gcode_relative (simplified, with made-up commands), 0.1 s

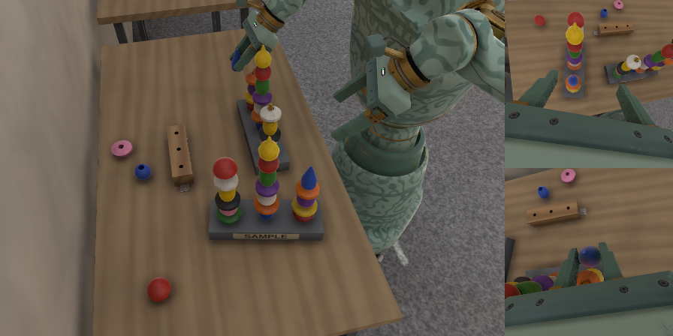R 501 -99 192, 64 -5 -77, -9 -100 -1, 31. L 441 294 335, 55 -32 -77, -50 -86 0, 90. Base. Camera 768 720 826, -22 -58 -78, -93 36 0

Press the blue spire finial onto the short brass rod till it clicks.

T1 G91 G1 X-9.3 Y4.4 Z3.1 A-0.4 B0.3 C-0.8 S21.5
